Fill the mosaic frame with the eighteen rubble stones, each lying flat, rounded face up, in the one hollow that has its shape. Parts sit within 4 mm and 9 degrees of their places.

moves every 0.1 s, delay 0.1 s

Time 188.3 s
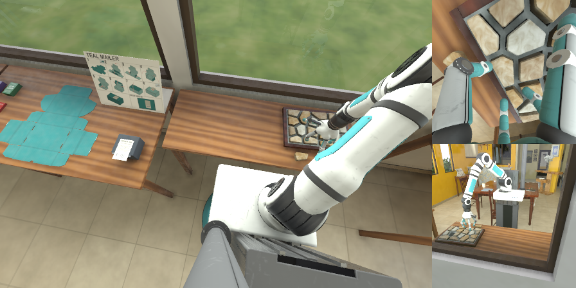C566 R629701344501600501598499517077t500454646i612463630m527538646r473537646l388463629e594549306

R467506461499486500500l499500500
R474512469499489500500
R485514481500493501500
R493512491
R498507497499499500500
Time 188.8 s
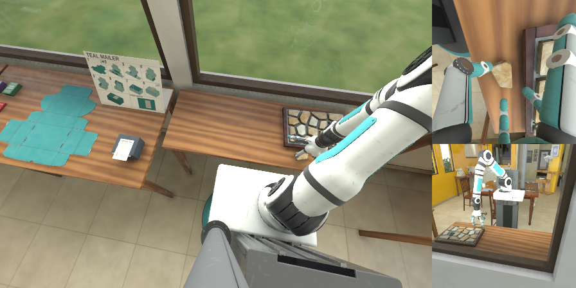C566 R616706328500600501593500537077t500454646i612463630m527538646r473537646l387463629e594547304

R499502499
hold
hold
hold
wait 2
R501500498
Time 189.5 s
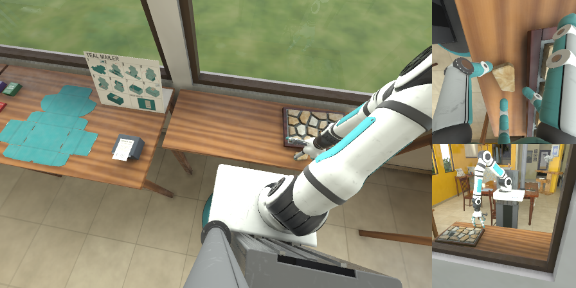C566 R616708328500600500593500538077t500454646i612463630m527538646r473537646l387463629e594548305

hold
hold
hold
R500506499t500503500m498498500r502498500
R500512499501499500500t500505500m497497500r503496500
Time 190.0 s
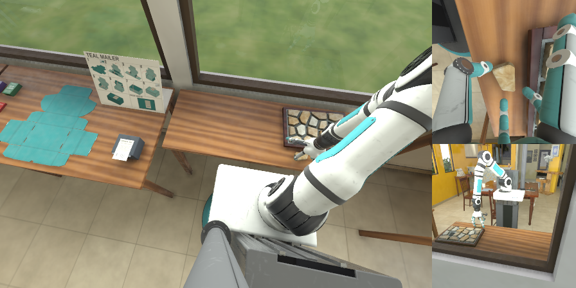C566 R616708327500600500593500538077t500454646i612463630m527538646r473537646l387463629e595548305

R500513498m497496500
R500509499500500500500t500505500m498496500r503496500
R499505499t500505500m498496500r503496500
Rm498497500r503496500
R500499499t500504500m497497500r503496500
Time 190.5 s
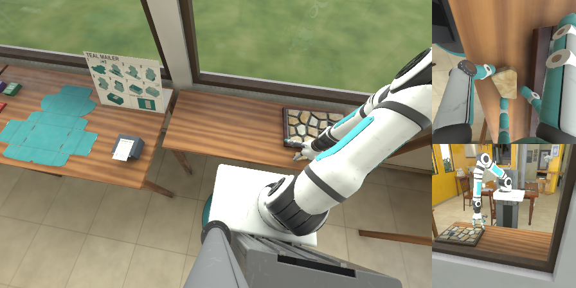C566 R616714327500600500592500538062t500462646i612463630m524532646r477532647l387463629e597553308

Rt500505500m497497500r500501500
Rt500499500m498497500r500501500
Rt500499500m498497501
Rm498497501
Rm497496500
Rt500504499m498498499r502497499
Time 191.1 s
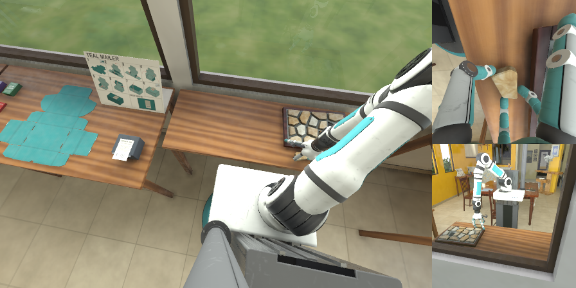C566 R616713327500600500592500538059t500462647i612463630m521528647r477532647l387463629e597553308

Rt500510496i498501502m495493496r505492497l504501503
Rt500517493i495502505m492489494r509487495l506502505
Rt500517493i493503506m491488494r509487495l506502505
Ri493502506r510487495l506502505
Ri494502505l506502505
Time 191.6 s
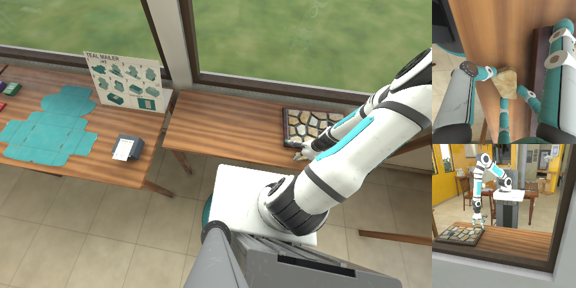C566 R616714327500600500592500538054t500465646i607465634m519526646r478531646l393465634e598553308

Ri503499497l497499497
Ri503499497l497499497
Rl497499497
Rl496499496
Rl496499496
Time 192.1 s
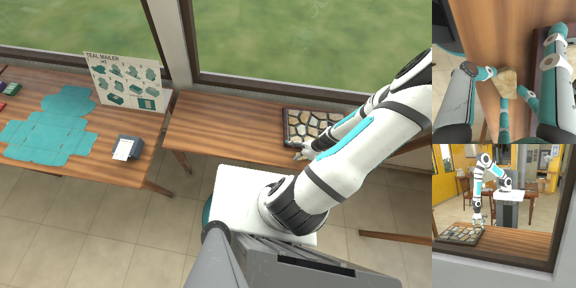C566 R616714327500600500592500538054t500465646i605466636m519526646r478531646l393465633e598553308

Rr509487495
hold
hold
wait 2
R500489499
R501478500500499500500
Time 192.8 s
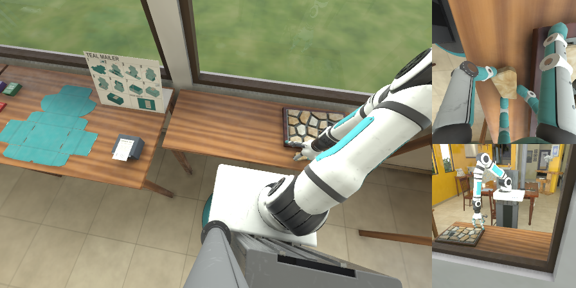C566 R616712327500600500592500538054t500465646i604466637m519526646r478531646l389464630e597551307

R507470505500494500500
R515469512500488500500
R529479523500478500500
R541491533500468500500
R548498538500463500500
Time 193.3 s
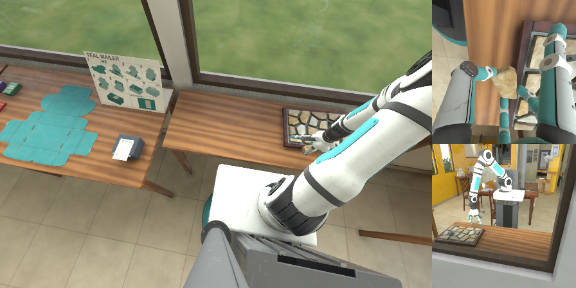C566 R626701335500600500580500560054t500465646i604466637m519526646r478531646l389464630e594546303

R550499540500461500500
R550499540500460500500
R550499540501460499500
R550498540501461499500
R548499539501462499500
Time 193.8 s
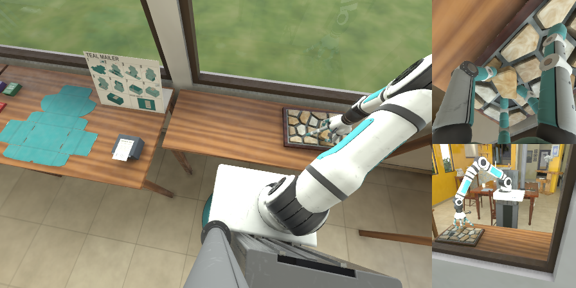C566 R655701359499600500511500599054t500465646i604466637m519526646r478531646l389464630e605563311

R541503534501467499500
R532508526501475499500
R519511515500485499500
R508512506500494499500
R501507501501498499500
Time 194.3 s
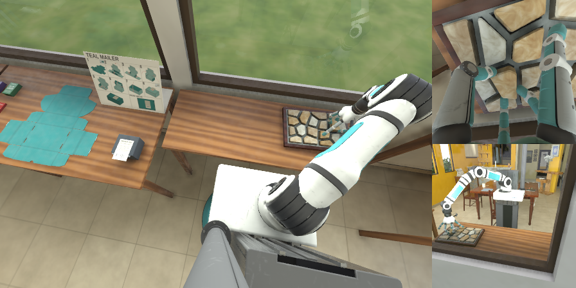C566 R669705371499600499472501596054t500465646i604466637m519526646r478531646l389464630e610579316

hold
hold
hold
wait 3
R498498500
hold
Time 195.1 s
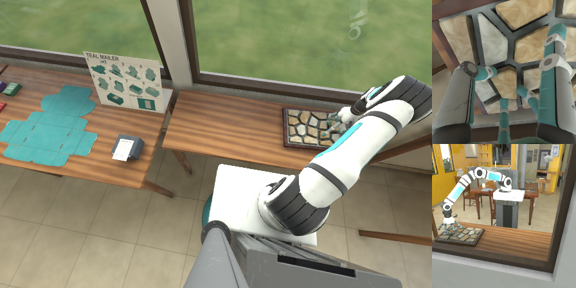C566 R669706371500600500471500596054t500465646i604466637m519526646r478531646l389464630e611580316

hold
hold
R500501499
R500503500
R499505500
R499505499
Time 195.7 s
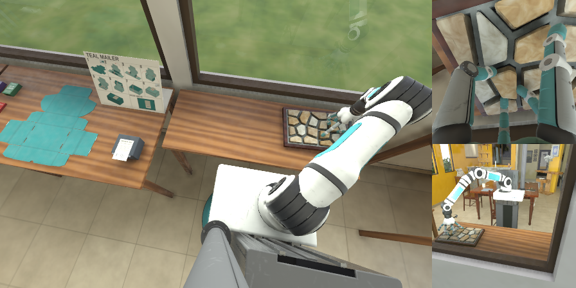C566 R669708372500600500471500596054t500465646i604466637m519526646r478531646l389464630e611582317

R499505499
R499505499
Ri504499497m493492496
hold
hold
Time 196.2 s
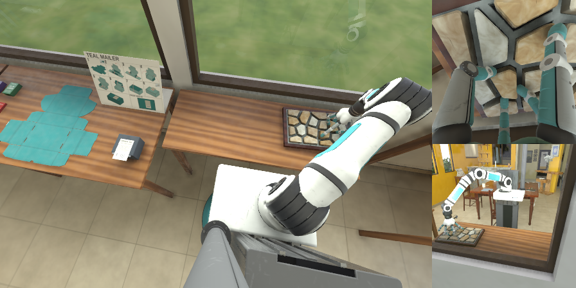C566 R670709372500600501471499596053t500465646i605466636m520525646r479530646l389464630e612583317

Rt500508497i501500500m496496498r504494498
R498503499t500501500i497501502m499500500r500500501
Rt500499500m500501500r499501500
R498502499
R498499498t500500499m501502500r499502500
R498495498t500500499r498503500
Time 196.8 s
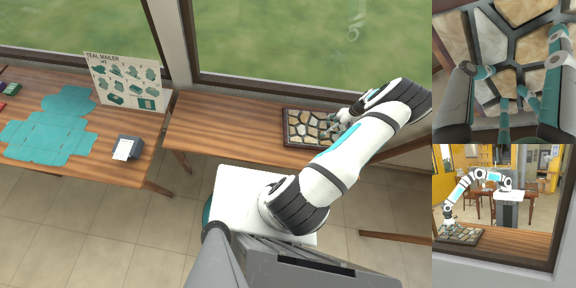C566 R670709372500600501471499596055t500462646i604466637m520525645r479530645l389464630e612582317

R495482498t500496500i501499500m504506501r496506501
R490468497t500490501i504499497m508513501r493509501
R479461493t500488501i506498495m508513501r493509501l500500501
R468462489t500488500i507498494m508513500r493509500
R466462488t500488500m507510500r493509500
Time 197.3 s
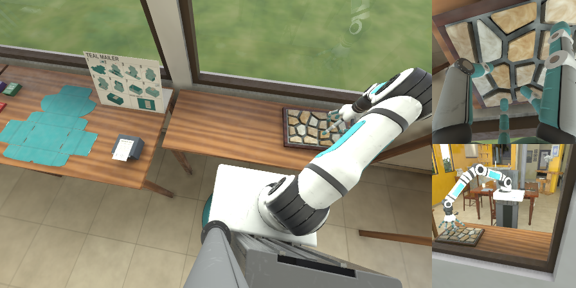C566 R665698370500600500471500596076t500454647i607465634m527536647r473539647l389464630e607571315

R470462490m505508500l499499499
R481462494i502499498r497504500
R492463497r499501500
R498469499m501501500
R499477499
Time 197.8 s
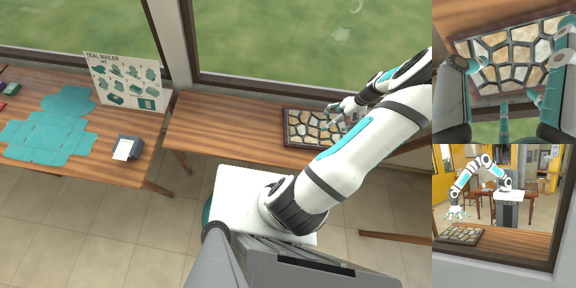C566 R653678366501600500471500596099t500442647i612464630m533546647r466547647l388463629e597552308

R499488499
hold
R500499499
hold
hold
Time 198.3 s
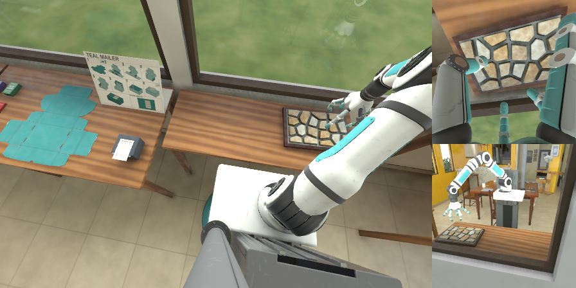C566 R653672366500600500471500596100t500442647i613463629m534547647r466547647l388463629e595550306

hold
R491504500499497500500t500504500m498497500r502497500
R480512501497493500500t500507500m496494500r504494500
R463522502495487499500t500510500m494492500r506492500
R449531503493481498500t500511500m493491500r507491500
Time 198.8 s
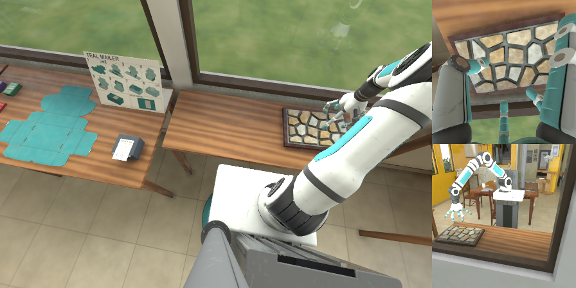C566 R644678367501600496461504592088t500448647i613463629m531542647r469542647l388463629e593550309

R439536504491478499500t500511500m493490500r507490500
R437538504490476500500t500511500m493490500r507490500
R439538503491477501500t500511500m493490500r507490500
R444535503492479502500t500502499m499498499r501498499
R458525501493485502500t500508498i497501503m496494498r504494498l502501503
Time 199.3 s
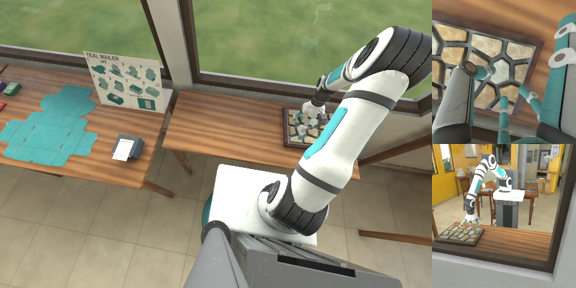C566 R615696368505598481429517569058t500463647i613463629m522530647r478530647l388463629e584555320

R474515500496491501500t500502500i500500499m499498500r501498500l499500500
R488507500498495501500t500503501m498497501r502497501
Ri501500499m500500501r500500501
Rt500507498i501500499m496495498r503496498l502501501
Rt500501500i503499497m499499500r501499500l499500499
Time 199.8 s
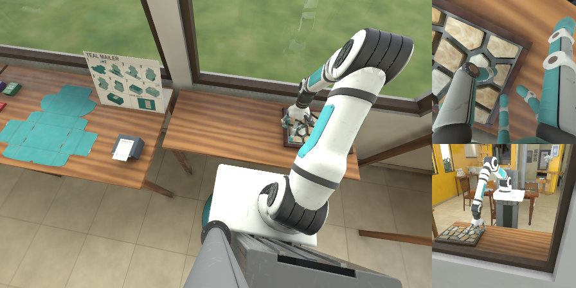C566 R606702368507597476421520558051t500466647i610464632m520527647r480527647l388463630e578560327

Rt500504499i502499498m497497499r502497499l499500499
Rt500507497i499500500m496495498r504494498l501500500
R501500499t500499501i504499496m500501501r500500501l496499496
Ri504499496l496499496
Ri502499498l494498494
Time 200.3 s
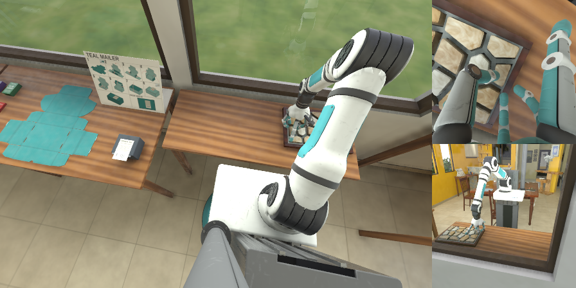C566 R606702368507597476421520558041t500472645i608465634m517523646r483523646l391465633e578560327

Ri502499498l496499496
Rt500499500i502499498
hold
R501502499i504499496
R501507499
R501511498
R501512499
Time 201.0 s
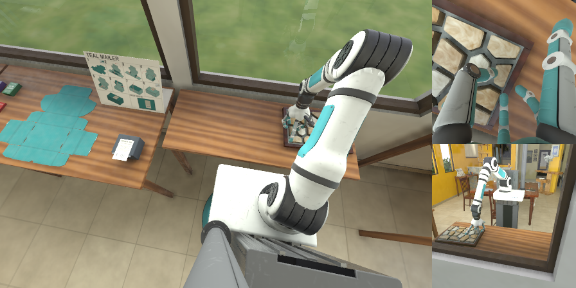C566 R606704368507597476421520558047t500468647i608465633m518526647r481525647l390465632e579561327

R501509499i506498494
hold
hold
Ri504499496
hold
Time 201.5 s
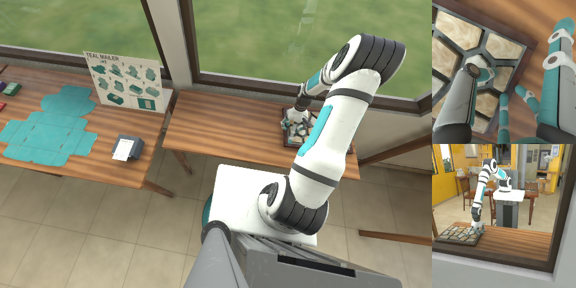C566 R606708368507597476421520558047t500468647i610464632m518526647r481525647l390465632e580563329

hold
R501499497
R501499495
R501499495
R501499496
hold
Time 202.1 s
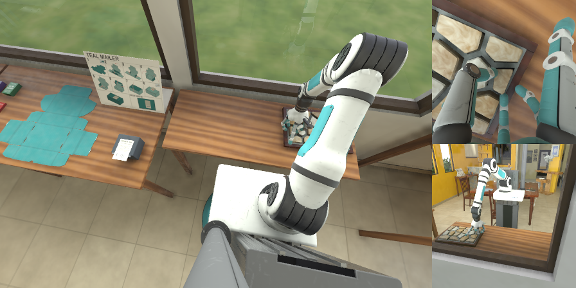C566 R607708367507597476421520558047t500468647i610465632m518526647r481525647l390465632e580563328

hold
hold
R500489499
R500479500502500500500
R501479498507500501500
R503484495512501504500
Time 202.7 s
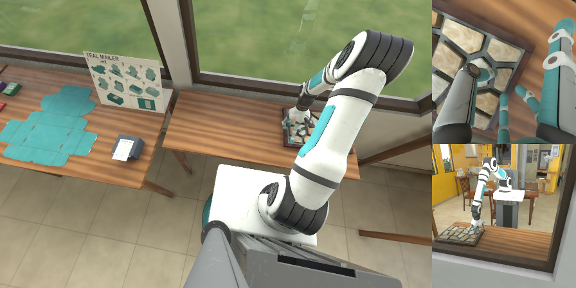C566 R607703367507597478421519558047t500468647i610465632m518526647r481525647l390465632e579559326

R504487494515500505500
R504488494515500504500
R502492496509500503500
R501497498503500501500
hold
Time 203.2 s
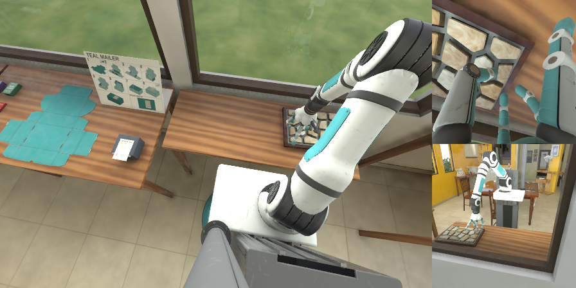C566 R608697366500600500420500561047t500468647i610465632m518526647r481525647l390465632e581549317

hold
R500505502494500499500
R501510504487500497500
R502513506484500495500
R503513506486500495500
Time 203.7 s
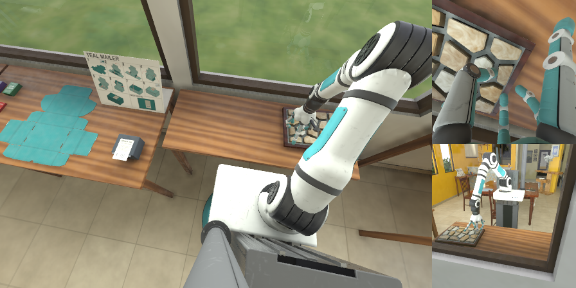C566 R608699366502600491420507560047t500468647i610465632m518526647r481525647l390465632e581553321

R502514503491500497500
R501515500
R499510498
hold
R500500499r498503501
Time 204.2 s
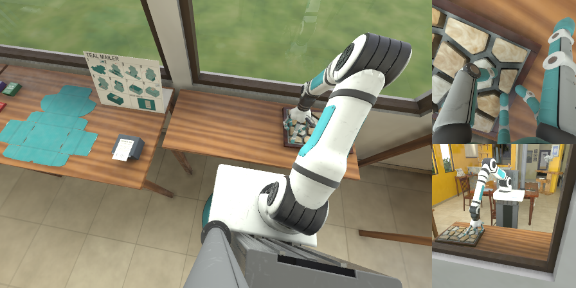C566 R609707367507597476421519558046t500468647i610465632m518526647r483524646l390465632e581563328

Rr497503501
hold
Rr497504501
Rr496504501
R500500498
R500500497r496505502
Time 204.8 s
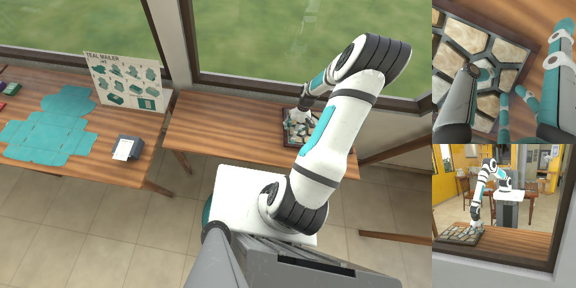C566 R609707367507597477421519558046t500468647i610465632m518526647r483524646l390465632e581563328

R500500496r496505502
R500501496r496504502
R500501496
hold
hold
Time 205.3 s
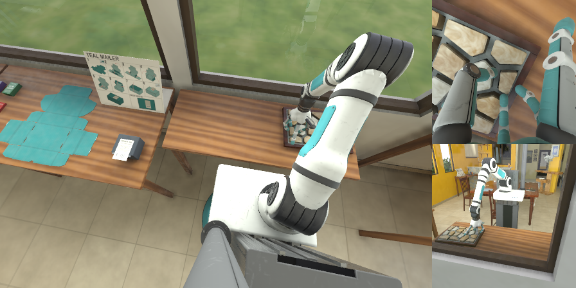C566 R609707366507597477421519558048t500468647i610465632m518526647r481526646l390465632e581562327

hold
R500491499t500496500m503503500r496506502
R500480498500502500500t500493500m505506500r493510501
R502469494502509498500t500490500m506508500r494509500
R506462488505518497500t500489500m507509500r496507499
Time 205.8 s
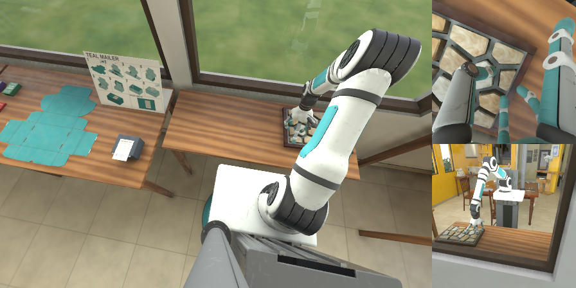C566 R609699365507597478425519563063t500462647i610465632m522531647r475534648l390465632e580556323

R510458480509532496500t500489500m507509500r496506499
R513459474512544496500t500492500m505507500
R514463471512549498500
R513468473511547500500
R510480480508536500500
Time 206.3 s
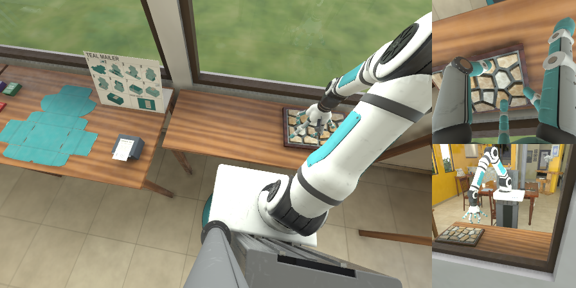C566 R615681354502600493483507598082t500451647i610465632m529539647r471540647l390465632e579541307

R506492487505523501500
R503499494502511501500
hold
hold
hold
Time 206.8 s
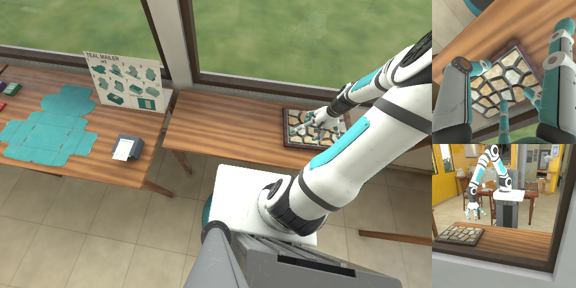C566 R618677350500600500513500599083t500450647i610465632m529540647r471540647l390465632e579536298

hold
hold
hold
hold
hold
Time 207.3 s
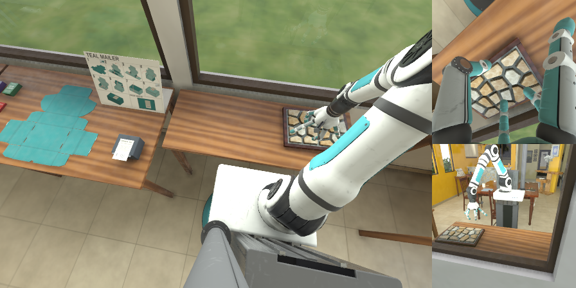C566 R617677350500600500513500599083t500450647i610465632m529540647r471540647l390465632e579536298

hold
hold
hold
hold
hold
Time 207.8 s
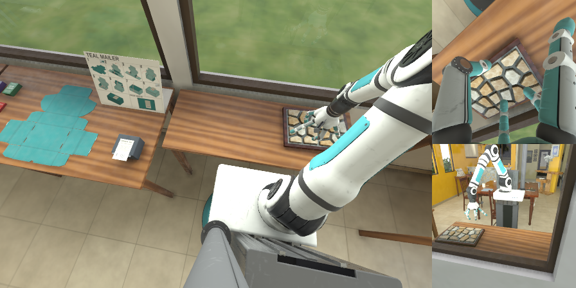C566 R617677350500600500513500599083t500450647i610465632m529540647r471540647l390465632e579536298

done
